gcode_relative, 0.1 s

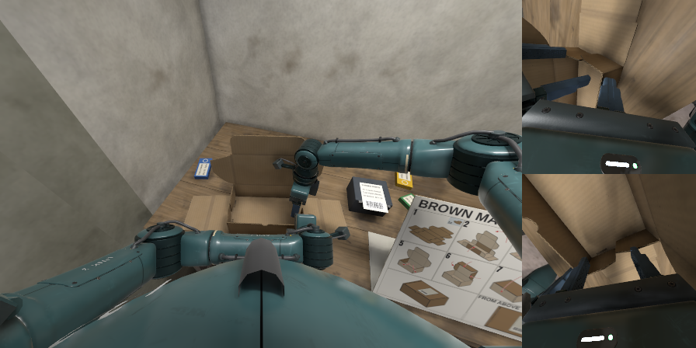R 467 -118 87, -5 1 -100, 94 -35 -5, 74. L 380 -112 77, 58 -2 -81, -81 3 -58, 0. Base. Head 0 48. Camera 106 0 631, 67 0 -74, 0 -100 0

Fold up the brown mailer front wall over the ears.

T1 G91 G1 X-0.7 Y-2.3 Z0.3 A0.5 B0.8 C3.0 S74.1
T2 G91 G1 X0.5 Y0.3 Z0.3 A0.0 B0.0 C0.0 S0.3
